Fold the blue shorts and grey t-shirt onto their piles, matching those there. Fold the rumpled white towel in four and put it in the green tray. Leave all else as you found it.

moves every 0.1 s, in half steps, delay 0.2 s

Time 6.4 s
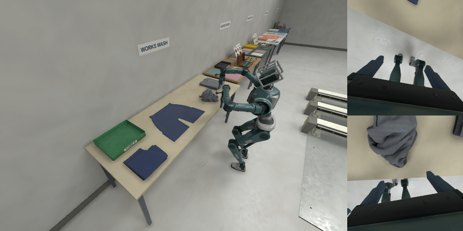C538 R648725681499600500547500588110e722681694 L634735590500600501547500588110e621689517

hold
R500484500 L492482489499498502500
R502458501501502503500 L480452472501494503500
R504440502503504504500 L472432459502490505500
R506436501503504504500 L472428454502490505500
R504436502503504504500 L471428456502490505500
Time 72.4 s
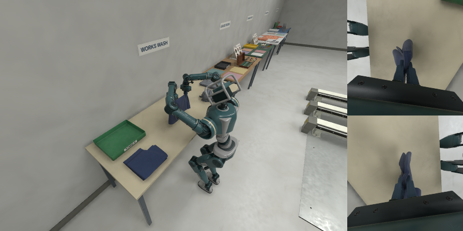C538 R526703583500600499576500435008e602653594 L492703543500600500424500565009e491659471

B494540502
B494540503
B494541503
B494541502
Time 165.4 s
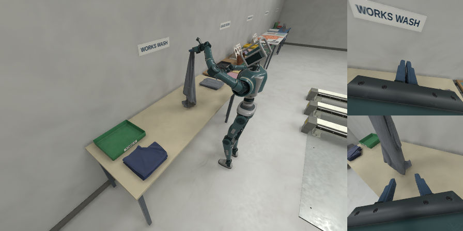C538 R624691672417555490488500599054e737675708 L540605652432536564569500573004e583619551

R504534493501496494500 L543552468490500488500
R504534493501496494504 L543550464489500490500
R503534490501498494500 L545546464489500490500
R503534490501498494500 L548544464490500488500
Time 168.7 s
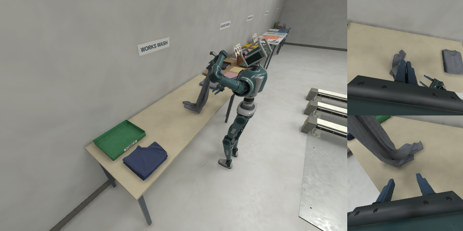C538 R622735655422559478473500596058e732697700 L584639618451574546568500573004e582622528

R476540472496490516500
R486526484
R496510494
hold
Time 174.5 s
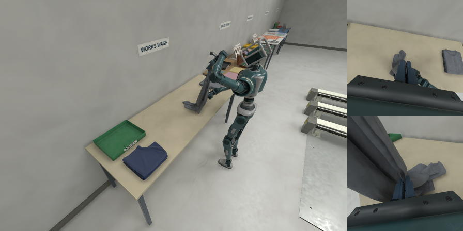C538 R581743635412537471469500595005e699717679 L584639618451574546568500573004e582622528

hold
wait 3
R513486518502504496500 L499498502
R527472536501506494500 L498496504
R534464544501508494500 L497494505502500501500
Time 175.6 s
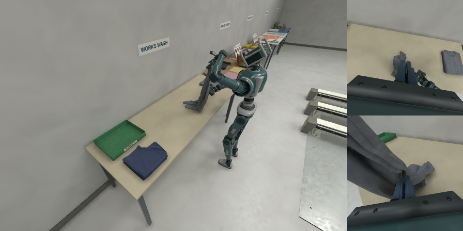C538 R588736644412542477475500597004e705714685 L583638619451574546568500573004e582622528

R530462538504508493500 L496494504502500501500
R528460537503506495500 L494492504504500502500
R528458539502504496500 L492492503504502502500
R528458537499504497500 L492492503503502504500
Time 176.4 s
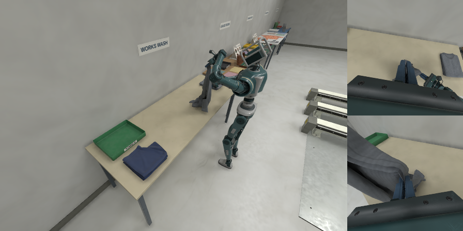C538 R601718660414548485483500599004e716702698 L580635620449570550570500572004e582622528

R528454534499504497500 L488492501504502502500
R526452533499504497500 L488490501503504504500
R526452533501506498500 L488490501503504504500
R526450533501506498500 L489490499
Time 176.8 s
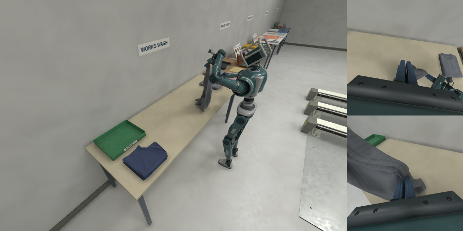C538 R607708667414550488487500599004e721694703 L578633620449569552571500570004e582623527

R525450531501506498500 L489490499504502502500
R524450532502504496500 L487490500503504504500
R522450531499504497500 L487492500
R520450531499504497500 L487490498502502501500
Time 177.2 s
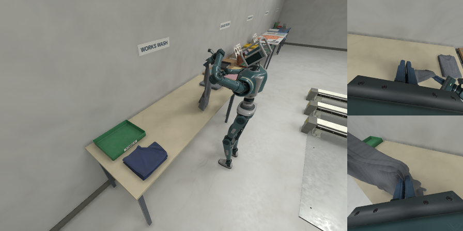C538 R613697675415552492491500600004e728684707 L575631621449566555573500568004e582625525

R520450528501506498500 L489490499504502502500
R520448528501506498500 L489490499504504504500
R517446529500506500500 L489488499
R515446528500506500500 L489488499503504504500
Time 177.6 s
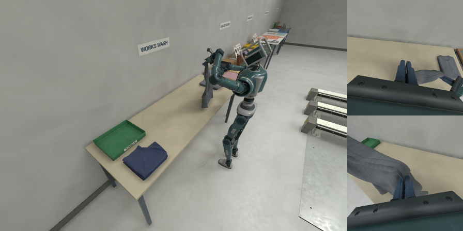C538 R617687680415553495494500600004e731679709 L573629620449565557574500567004e582625524

R515446528500506500500 L489488499504504502500
R516444526500506500500 L487488498505504503500
R516444526500506500500 L489488499505504503500
R514444525500506500500 L489488499503504504500
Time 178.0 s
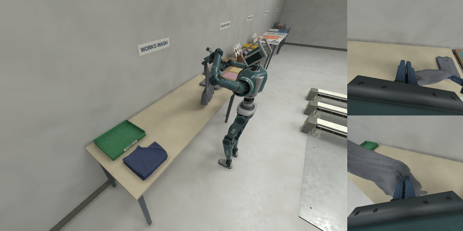C538 R620676686415553498498500600004e733673710 L570627620449562560576500565004e582626523

R511442526500506500500 L489488499503504504500
R512442524500506500500 L487488498504504504500
R512442524502506501500 L488488496505504503500
R513440522502506501500 L488486496504504502500
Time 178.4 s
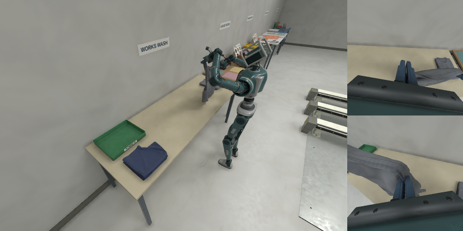C538 R624664691416554502502500600004e734668710 L568624620449559563578500562004e582627521

R510444521499506502500 L489488499504504502500
R504464513 L494492499
R502488505500502500500
hold
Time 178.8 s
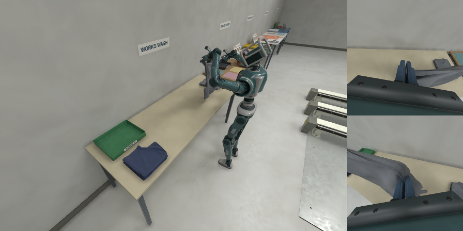C538 R626652695415553505506500600004e733664711 L566622620450556566580500560004e582629520

hold
R500498500
hold
hold
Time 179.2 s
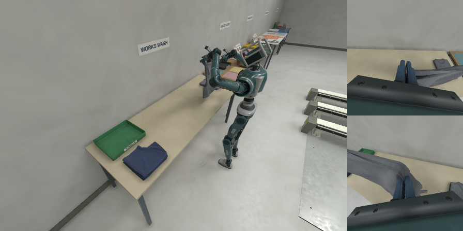C538 R626651696415553506506500600004e732664711 L566621620450556566580499560004e582629520

hold
hold
hold
hold
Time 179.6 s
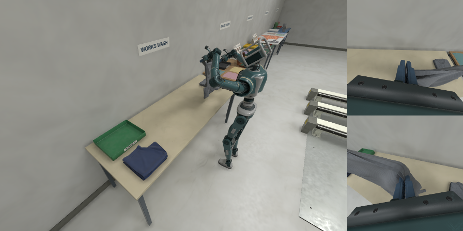C538 R626651696415553506506500600004e732664711 L566621619450556566580499560004e582629520

hold
hold
hold
hold
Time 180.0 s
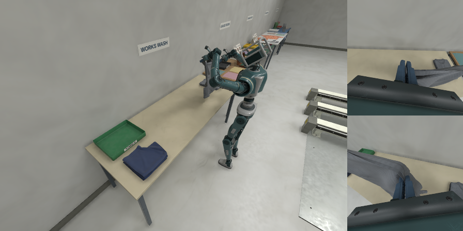C538 R626651696415553505506500600004e732664711 L566621619450556566580499560004e582629520

hold
hold
hold
hold
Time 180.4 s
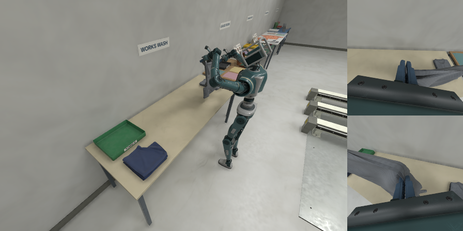C538 R626651696415553505506500600004e732664711 L566621619450556566580499560004e582629520

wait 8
R472516520 L475518523e496500512
R443532538499502497500 L450536546497498501500
R429544547498504495500 L438548556
R433546544500504496500 L442548553496498498500
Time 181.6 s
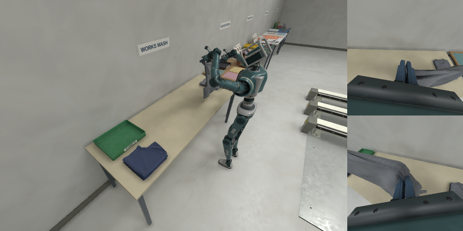C538 R624652697415553505506500600004e731664711 L564622621450556566580499560004e582629520

R443546536502502496500 L452546545498496499500
R453546530502502496500 L462546539
R466548523499502497500 L471548530498496499500
R477550515499504497500 L481548520
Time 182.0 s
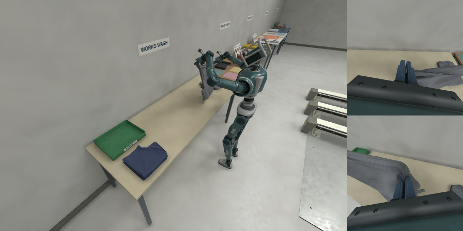C538 R609663707418557507508500600004e718669712 L551633633449558564578500562004e578632530

R492554507500502496500 L493548510498498499500
R501558498500502496500 L500550500496498498500
R504562496498502495500 L505554498496498496500
R505566494499500493500 L506554496496498496500e498510495
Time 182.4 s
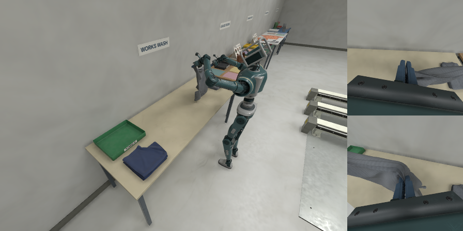C538 R605674710420559508509500600004e717673711 L547644637448559562577501564004e576635532

R509570491499500493500 L509554496496500496500
R513574488500502496500 L510554494495500497500
R512574486500502496500 L513556493495498497500
R512576486499500493500 L514558494496498496500
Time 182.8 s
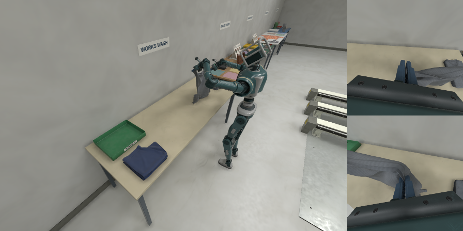C538 R606689708423563508510500599004e721678710 L549655636450563559577500564004e576638531

R513578484499500493500 L515558492496498496500
R514580482498500495500 L513558491496498496500
R515578483498502495500 L516558490496498496500
R517576484499502493500 L518558491496500496500
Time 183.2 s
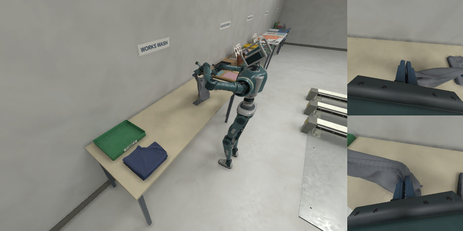C538 R608703705425566508510500599004e723681709 L551666635451566557576501565004e575641530

R516574481501500494500 L518558491495500497500
R517574480501500494500 L516558490495498497500
R517570480499502493500 L518560491494498495500
R517570480499502493500 L521560490493498492500e497512501
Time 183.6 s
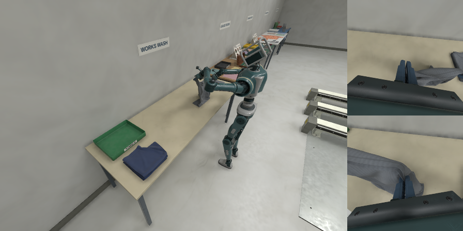C538 R611720702428569508511500599004e725686707 L555678633452569554575501566004e575645529

R521568477499502493500 L523562489492498494500e497512505
R523566476498502495500 L526562489492498494500e497514505
R525566472499502493500 L530564489492498494500
R528564472499502493500 L532562489493498492500
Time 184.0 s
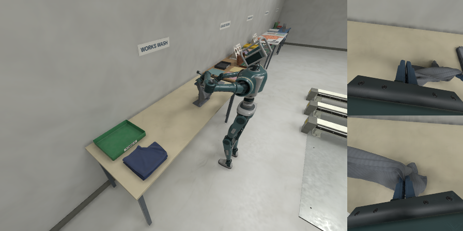C538 R615734697432573508512500599004e727691704 L559691631454573550574501567004e574648530

R529564470499502493500 L533562488493498492500
R531564469499502493500 L533558488492498494500
R531562469499502493500 L533556488492498494500
R531560471499502493500 L534554490492498494500
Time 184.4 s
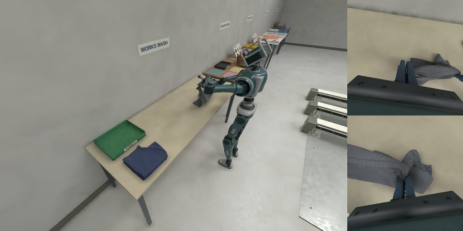C538 R621748691436576509513500599004e729696701 L566705629458578545573500568004e573653531

R535560471499502493500 L536550491491500491500
R538560470499500493500 L538546495489500490500
R540556469499500493500 L539544498488500489500
R538552470498500495500 L538540499489500490500
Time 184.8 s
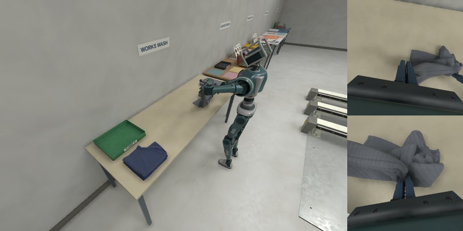C538 R627762685440579509515500599004e732701698 L573716627461583540573501569004e573657534

R525532481 L523524498495500493500
R510512494499500497500 L508508497497500496500
hold
hold
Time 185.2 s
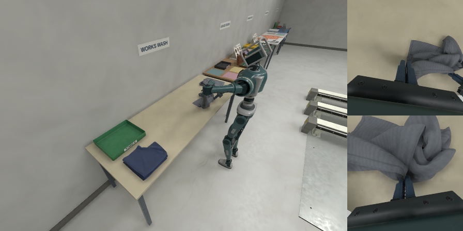C538 R635772679442581508514500599004e735704695 L580724626467588534573501569004e573660539

hold
hold
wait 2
R500502500500500500522
hold
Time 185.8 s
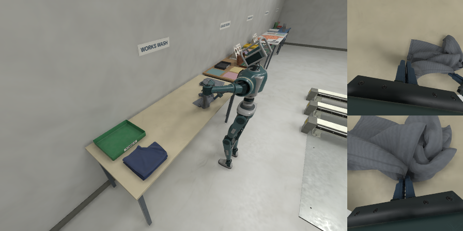C538 R635772679443582508514500599004e735704695 L580724626467588534573501569004e573660539

hold
hold
hold
hold
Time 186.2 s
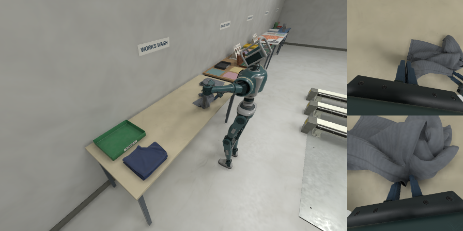C538 R635772679443582508514500599026e735704695 L580724626467588534573501569004e573660539

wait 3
R500498500
R500494500
R501490498
R501488498
R501488498
R501492498
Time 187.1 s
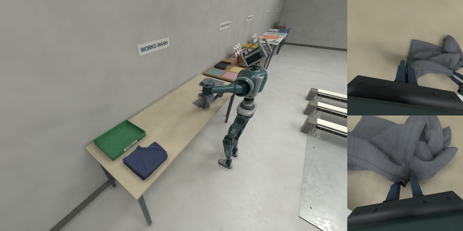C538 R635771679443582508514500599026e735703695 L580724626467588534573501569004e573660539

hold
hold
hold
R503496499
R506492496500500500474
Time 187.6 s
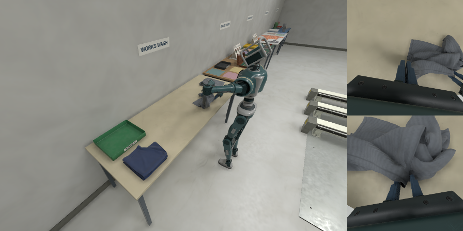C538 R635769679443582508514500599026e735703695 L580724626467588534573501569004e573660539

R504492496
R501496494
hold
hold
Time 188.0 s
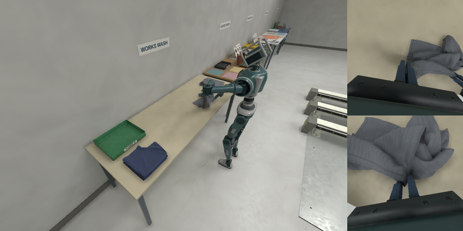C538 R636768678443582508514500599006e736702696 L580724626467588534573501569004e573660539

hold
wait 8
R502482501
R503462504
R504452504
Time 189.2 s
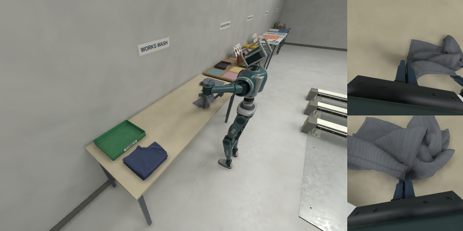C538 R636768678443582508514500599003e736702695 L580724626467588534573501569004e573660539

R504452504501500503500
R504452506
R504452506
R502454505
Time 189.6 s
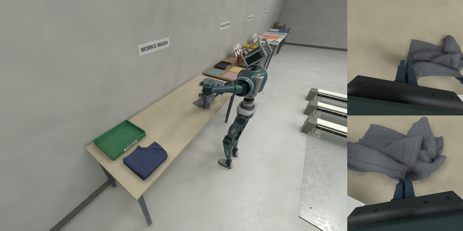C538 R637759678443581508514500599003e737698698 L580724626467588534573501569004e573660539

R503456504
R502472501
hold
hold
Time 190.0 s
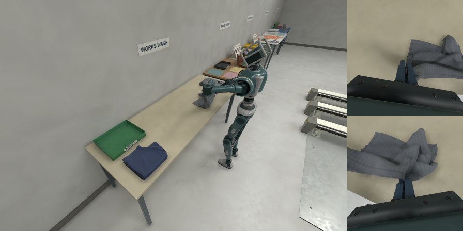C538 R637749679442581508514500599003e739694700 L580724626467588534573501569004e573660539

hold
hold
hold
hold
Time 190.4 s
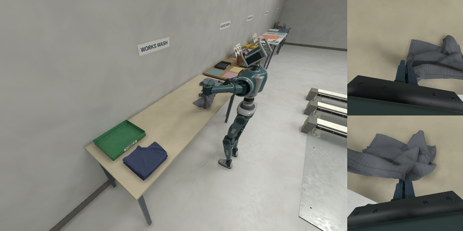C538 R637748679442581508514500599003e739693701 L580724626467588534573501569004e573660539

hold
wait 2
R506520501
R513540502501500498500
R516548504499500497500
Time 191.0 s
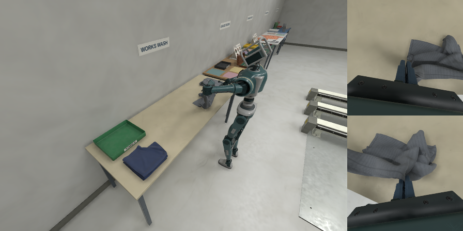C538 R637748679442581508514500599003e739693701 L580724626467588534573501569004e573660539

R516548504499502497500
R516548504499500497500
R515550501500500496500
R514548503
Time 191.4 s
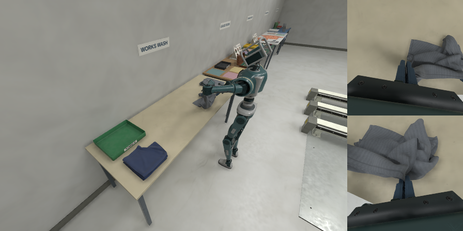C538 R641758680444582508515500599003e741695699 L580724626467588534573501569004e573660539

R515546501499500497500
R509528500
R504510500
hold
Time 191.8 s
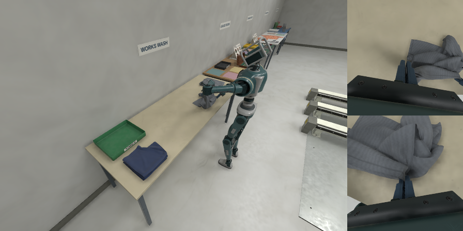C538 R644768681445583508515500599003e741697697 L580724626467588534573501569004e573660539

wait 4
R500500500501500498540
R500500500501500498540
R498500499500500500540
R500500500499500502540
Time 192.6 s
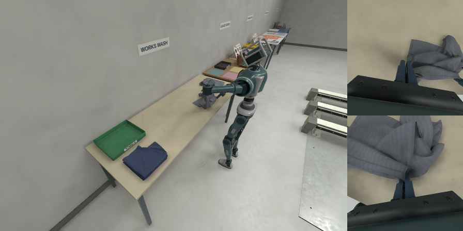C538 R644769681446584508515500599005e741698697 L580724626467588534573501569004e573660539

R500500500500500500540
R500500500500500500538
hold
hold
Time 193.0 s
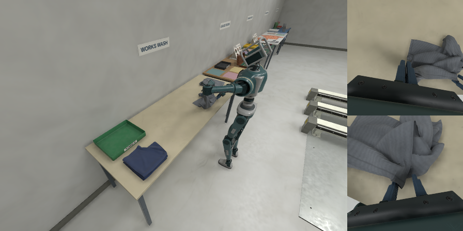C538 R644769681446584508515500599045e741698697 L580724626467588534573501569004e573660539

hold
hold
hold
hold
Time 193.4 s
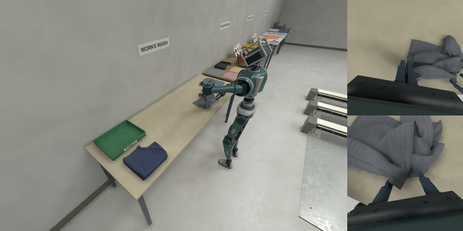C538 R644769680446584508514500599070e741698697 L580724626467588534573501569004e573660539

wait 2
R505478498499504493500e501498503
R512456495498508486500 Le499492502
R514446494497508483500
R514448494496508482500 L502500501
R514448494497508480500
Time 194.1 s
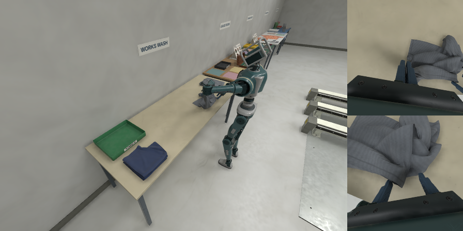C538 R645764680450586509517500598070e741697698 L580724626467588534572501569004e573659539

R514450494497506483500
R509468496498504490500
hold
R500500500
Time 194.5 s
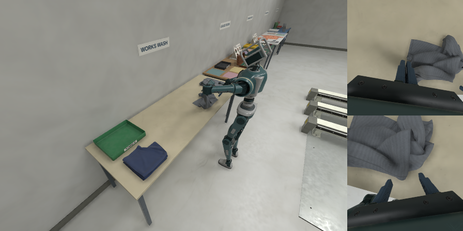C538 R648752678463592509523500597070e738693701 L580724626467588534573501569004e572659540

hold
hold
R498506499498504495487 L504504502
R497510496496510489475 L508508502498500499500
R496514496496512487500 L512510504497500496500
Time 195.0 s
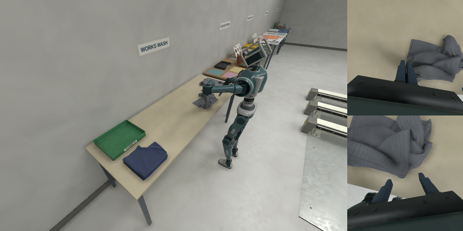C538 R649752678463593509523500597070e738694701 L580724626467588534573501569004e573659540

R497516496496512487470 L512510504497500496500
R497518496495512488500 L512510504497500496500
R497518496495512488476 L512512504
R497518496497512487500 L513512505497500496500
